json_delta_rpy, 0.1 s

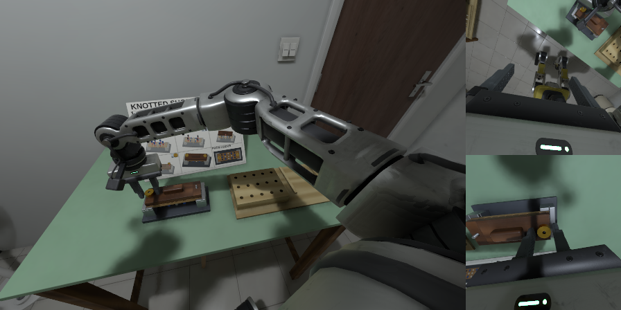R 497 21 88, 0 0 -100, 20 98 0, 34. L 304 156 407, 0 0 -100, 0 -100 0, 110. Base. Head -31 39. Camera 113 -44 471, 67 -40 -63, -52 -86 0

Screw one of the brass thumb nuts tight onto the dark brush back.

{"right": {"rotation": {"roll": 0.0, "pitch": 0.0, "yaw": 12.1}}}
